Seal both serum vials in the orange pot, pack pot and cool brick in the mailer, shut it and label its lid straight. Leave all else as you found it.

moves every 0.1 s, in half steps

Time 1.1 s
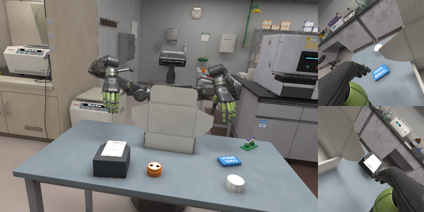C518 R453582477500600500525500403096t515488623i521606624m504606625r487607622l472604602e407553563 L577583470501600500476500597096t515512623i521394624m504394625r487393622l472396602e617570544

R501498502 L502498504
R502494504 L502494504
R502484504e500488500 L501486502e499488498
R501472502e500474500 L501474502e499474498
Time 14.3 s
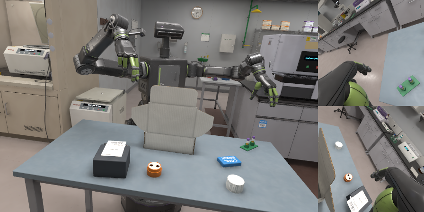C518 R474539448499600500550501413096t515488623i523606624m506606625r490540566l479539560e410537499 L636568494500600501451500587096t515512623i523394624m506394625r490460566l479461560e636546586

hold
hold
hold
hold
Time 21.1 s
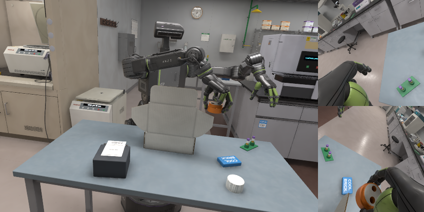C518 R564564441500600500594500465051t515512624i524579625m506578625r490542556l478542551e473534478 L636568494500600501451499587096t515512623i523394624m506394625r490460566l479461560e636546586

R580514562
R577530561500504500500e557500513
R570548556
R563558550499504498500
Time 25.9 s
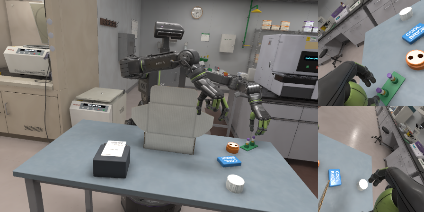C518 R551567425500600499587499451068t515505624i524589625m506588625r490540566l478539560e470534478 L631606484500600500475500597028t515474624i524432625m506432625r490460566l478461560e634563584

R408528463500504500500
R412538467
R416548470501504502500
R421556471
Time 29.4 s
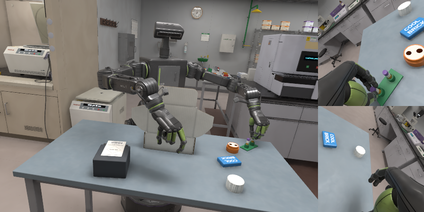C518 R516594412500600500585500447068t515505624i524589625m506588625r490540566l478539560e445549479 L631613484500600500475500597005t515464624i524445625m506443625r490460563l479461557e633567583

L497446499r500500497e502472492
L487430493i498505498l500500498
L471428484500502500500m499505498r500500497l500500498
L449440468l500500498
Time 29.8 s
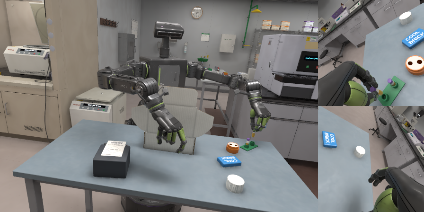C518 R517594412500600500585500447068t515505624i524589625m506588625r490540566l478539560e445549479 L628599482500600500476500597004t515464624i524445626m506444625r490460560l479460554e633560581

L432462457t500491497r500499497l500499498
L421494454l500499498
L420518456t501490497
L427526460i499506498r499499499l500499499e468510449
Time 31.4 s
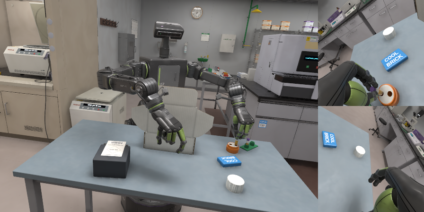C518 R516594412500600500585500447068t515505624i524589625m506588625r490540566l478539560e445549479 L602606466499600499476501597004t515463624i524445626m506444626r490457556l478458551e623564563

L502520504
L502524504
L499526503
L499524503
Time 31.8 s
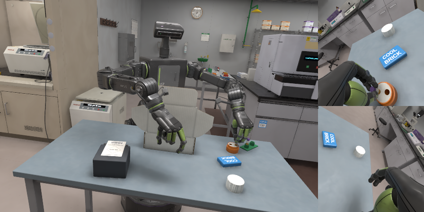C518 R516594412500600500585500447068t515505624i524589625m506588625r490540566l478539560e445549479 L602611466499600499476501597004t515463624i524445626m506444626r490457556l478458551e623567564

L501512502
hold
L500498504
hold
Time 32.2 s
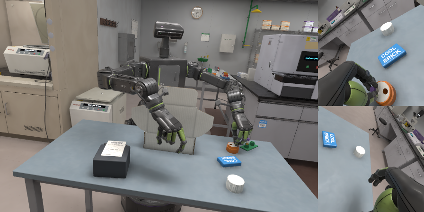C518 R516594412500600500585500447068t515505624i524589625m506588625r490540566l478539560e445549479 L602613466499600498476501597004t515463624i524445626m506444626r490457556l478458551e623567564

Lt500492498i499505499m500505498
Lt500497499i500502499m500502499
Lt500501500i500499500m500499500
Lt500503500i500496500m500497500
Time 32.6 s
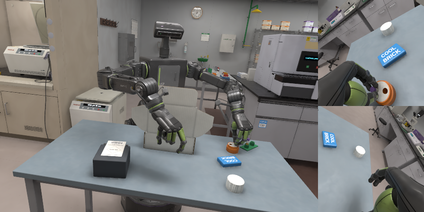C518 R516594412500600500585500447068t515505624i524589625m506588625r490540566l478539560e445549479 L602613467499600499476501597006t515465625i525445626m506443626r490457556l478458551e623567564

Lt500505500i500495500m500495500
Lt500507500i500490500m500493500r500502504l501502502
Lt500504500i499493500m500495500r500501503l500501502
Lt500501500i499497500r500502506l500502505
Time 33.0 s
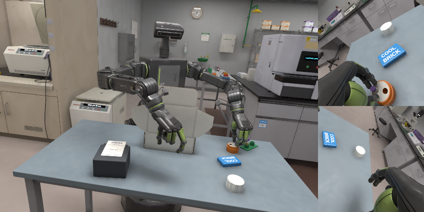C518 R516594412500600500585500447068t515505624i524589625m506588625r490540566l478539560e445549479 L602613467499600499476501597020t515471625i524436626m506436626r490458559l478459553e623567564

L501494502r500500504l500500504
L502478504r500500504l500501502
L506460508t500504500i500496500m500496500r500500502l500500502
L532462522r500500502
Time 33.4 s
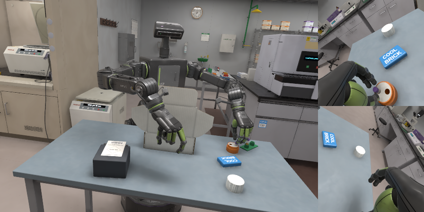C518 R516594412500600500585500447068t515505624i524589625m506588625r490540566l478539560e445549479 L603609467499600499476501597021t515471625i524435626m506435626r490459563l478460557e623566564

L557474535502500499500r500500502l501500502
L564484541e526484536
L561488538r500501501l501500501
L549496528r500501501
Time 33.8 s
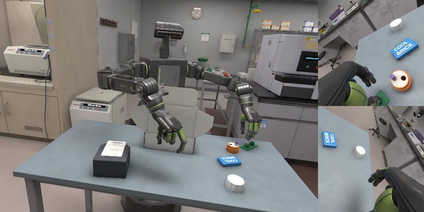C518 R517594412500600500585500447068t515505624i524589625m506588625r490540566l478539560e445549479 L616605474499600499476500597027t515474625i524432626m506432626r490459565l479460559e629563573

L534500518502500499500l500500501
L517500511
hold
hold
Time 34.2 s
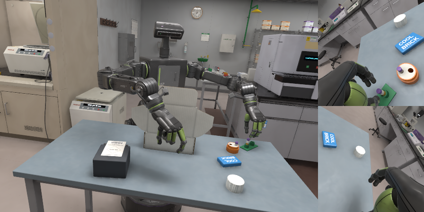C518 R517594412500600500585500447068t515505624i524589625m506588625r490540566l478539560e445549479 L621605476500600500476500597028t515474625i524432626m506432626r490460566l479461559e630563575

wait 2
L501500502t500498500i500502500m500502500
L498514501
L496528502
L497532504
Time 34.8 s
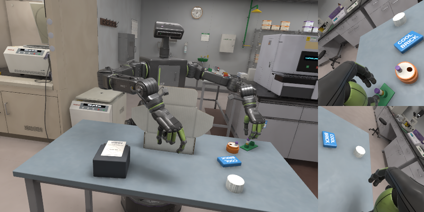C518 R517593412500600500585500447068t515505624i524589625m506588625r490540566l478539560e445549479 L621608476500600500476500597024t515473624i524434626m506433626r490460566l479461560e630564575

L499526503
L499514503
hold
hold
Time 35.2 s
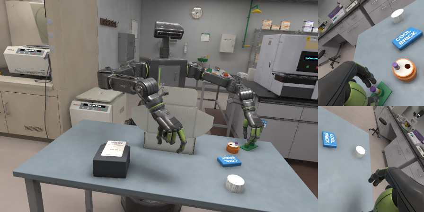C518 R517594412500600500585500447068t515505624i524589625m506588625r490540566l478539560e445549479 L620613476500600500476500597024t515472624i524434626m506434626r490460566l479461560e630566575

Lt500495500i500506500m500506500
hold
Lt500495500i500506500m500506500
Lt500495500i500507500m500506500
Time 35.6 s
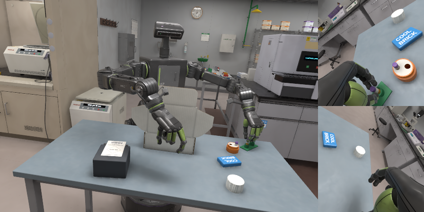C518 R516594412500600500585500447068t515505624i524589625m506588625r490540566l478539560e445549479 L620613476500600500476500597012t515467625i524441626m506440626r490460566l479461560e630566575

Lt500495500i500506500m500506500
Lt500495500i500507500m500506500
Lt500498499i500503499m500502499
Lt501493498i499504498m500503498r500500499l500500499
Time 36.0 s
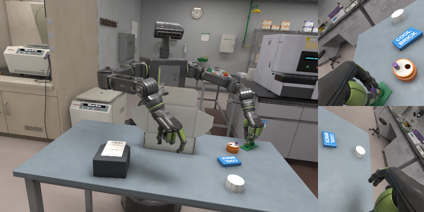C518 R516594412500600500585500447068t515505624i524589625m506588625r490540566l478539560e445549479 L620612476500600500476500597006t515466625i524446626m506444626r490460566l478461560e630566575

Lt501489496i499504498m500505497r500500497l500500497
Lt502487496i499505498m500506497l501500497
L499494503r500500497
L499472503t501488496i498507498m499507497r500500497l501499498
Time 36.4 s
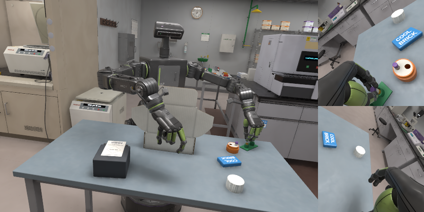C518 R517594412500600500585500447068t515505624i524589625m506588625r490540566l478539560e445549479 L620612476500600501476499597004t515464624i524446626m506444626r490460563l479460556e630566575

L496448502500502500500i498506498l501500498
L477444499500510500500r500500497l500500498
L451452492500520500500l500500498
L430466487500528500500r500499497l500500498
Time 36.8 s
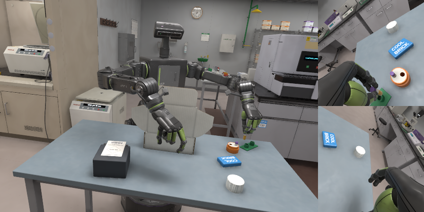C518 R517593412500600500585500447068t515505624i524589625m506588625r490540566l478539560e445549479 L613601475500600500486500599004t515464624i524446626m506444626r490460559l479460554e630562573

L419474484500532500500e487486471
L426490480500530500500t501492498i499505498m500505498r500499498l500499498
L437502475500528500500
L460516480498518501500r499499499
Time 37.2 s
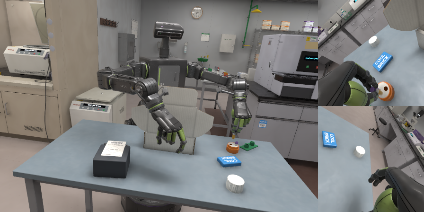C518 R516594412500600500585500447068t515505624i524589625m506588625r490540566l478539560e445549479 L598600470500600501508499600004t515465625i524446626m506444626r490459557l478459552e626561566

L482520487498510501500i499504499
L495514496
hold
hold
hold
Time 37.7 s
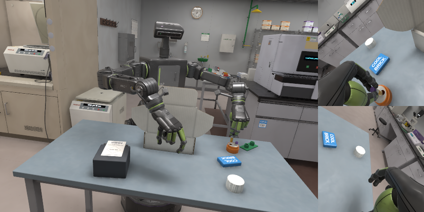C518 R516593412500600500585500447068t515505624i524589625m506588625r490540566l478539560e445549479 L597603469500600500510500599004t515464625i524446626m506444626r490458557l478459551e624563565

L502506499500500504500
L501514497501500506500
L501516497500500504500
L500514500
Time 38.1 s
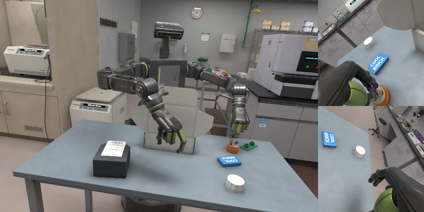C518 R516594412500600500585500447068t515505624i524589625m506588625r490540566l478539560e445549479 L597606468497600501511500599004t515464625i524446626m506444626r490458557l478459551e624564564

L501518502
L500524504
L500526504
L501524502
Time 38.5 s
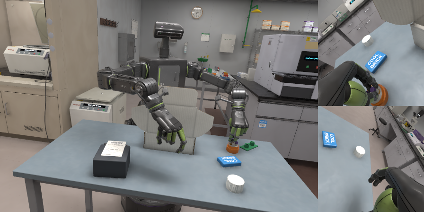C518 R516594412500600500585500447068t515505624i524589625m506588625r490540566l478539560e445549479 L597611468497600501511500599004t515464625i524446626m506444626r490458557l478459551e623567565

L501514502
hold
hold
L502498504t501493498i499504498m500504498r500499500
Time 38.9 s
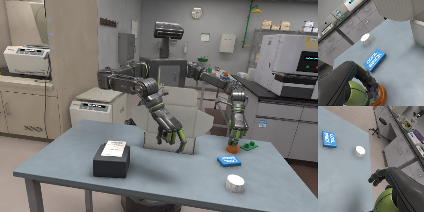C518 R516594412500600500585500447068t515505624i524589625m506588625r490540566l478539560e445549479 L597613468497600500511500599004t515464625i524446626m506444626r490458557l478459551e623568565

Lt500498499i500501499m500501499
Lt500501500i500499500m500499500r500501500
Lt500503500i500497500m500497500r500501500
Lt500505500i500495500m500495500
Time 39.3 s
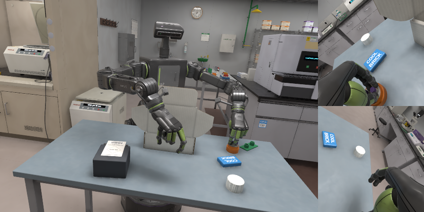C518 R516594412500600500585500447068t515505624i524589625m506588625r490540566l478539560e445549479 L597613468497600500511500599009t515467625i524444626m506442626r490459557l478459551e623568565

Lt500507500i501488500m500492500r500501502l500500503
Lt500503500i499492500m500494500r500501506l500501503
Li499496500m500497500l500502506
L499494503t500503500i499496500m500496500
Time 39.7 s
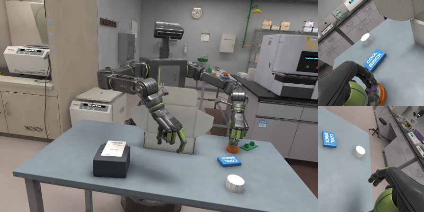C518 R516594412500600500585500447068t515505624i524589625m506588625r490540566l478539560e445549479 L597613468497600501511500599021t515471625i524435626m506435626r490460562l478461556e623568565

L502476504500498500500t500515500i500485500m500484500r500500502l501501504
L511460508500496500500t500527500i500475500m500474500r500500502
L541462521500486500500i500478499m500478499r500500502
L571472535500476500500i500487499r500500502e526484536
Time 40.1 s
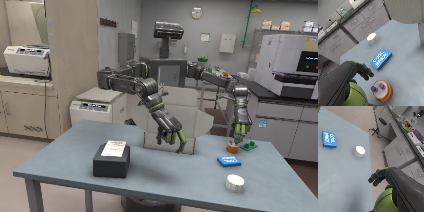C518 R516594412500600500585500447068t515505624i524589625m506588625r490540566l478539560e445549479 L603606470497600500503500600071t515496625i524410625m506410626r490460565l479461559e625565567

L588480542500470500500e530482548
L592484546500468500500i500499500
L592484546502466499500
L594482545502466499500
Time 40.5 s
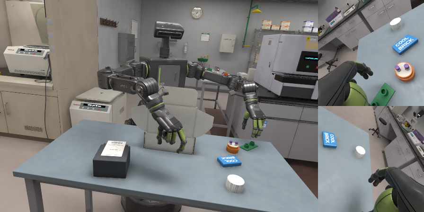C518 R517594412500600500585500447068t515505624i524589625m506588625r490540566l478539560e445549479 L623603479497600500478499598076t515499625i524408625m506408625r490460566l479461559e632562577

L593482543502466499500
L594484545501466497500
L592482546499468498500
L594482545500468500500e511482530
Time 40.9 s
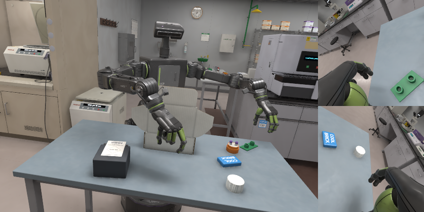C518 R517594412500600500585500447068t515505624i524589625m506588625r490540566l478539560e445549479 L644600489498600500454499589076t515499625i524408625m506408625r490460566l479461559e635561586

L594484545502466499500
L591484544501466497500
L590482543501466497500
L591482544501468497500
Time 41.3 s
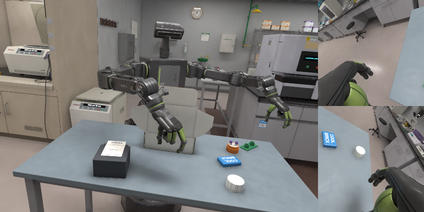C518 R517593412500600500585500447068t515505624i524589625m506588625r490540566l478539560e445549479 L665596497499600500433499574076t515499625i524408625m506408625r490460566l479461559e637557591

L582484540500470500500
L573486536500474500500
L555488527501480497500
L538492521501486497500
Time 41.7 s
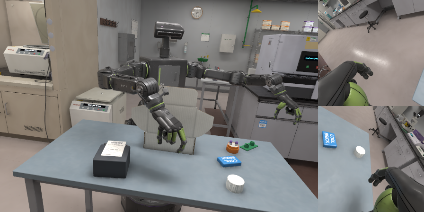C518 R517593412500600500585500447068t515505624i524589625m506588625r490540566l478539560e445549479 L680594504500600500421500561076t515499625i524408625m506408625r490460566l479461559e637556592

L517494511
L505496504500498500500
hold
hold
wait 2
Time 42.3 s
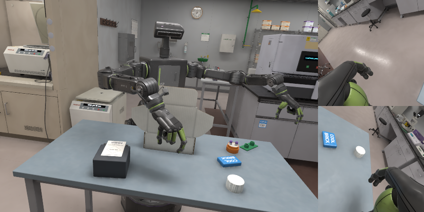C518 R517593412500600500585500447068t515505624i524589625m506588625r490540566l478539560e445549479 L682594505500600500420500559076t515499625i524408625m506408625r490460566l479461559e637556591

L496498500
hold
hold
hold
B500500497
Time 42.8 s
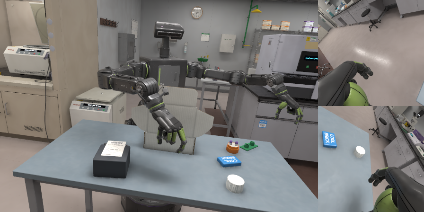C518 R517593412500600500585500447068t515505624i524589625m506588625r490540566l478539560e445549479 L682594505500600500420500559076t515499625i524408625m506408625r490460566l479461559e637556591

B500500490
B500501479
B500502468
B501502458
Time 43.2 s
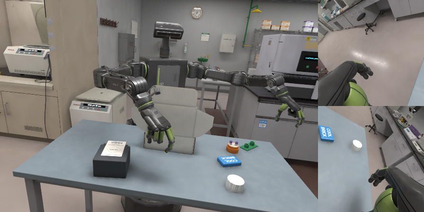C518 R504593412500600500580500440068t515505624i524589625m506588625r490540566l478539560e439549483 L675594492500600500424500565076t515499625i524408625m506408625r490460566l479461559e637556584

B501502449
B501503441
B501503434
B501503428
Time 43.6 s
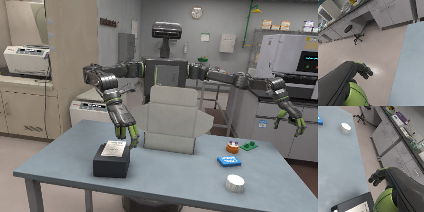C518 R471593416500600500568500426068t515505624i524589625m506588625r490540566l478539560e422549497 L655594462500600500438499578076t515499625i524408625m506408625r490460566l479461559e635556561

B501504425
B501504423
B501503423
B501503423
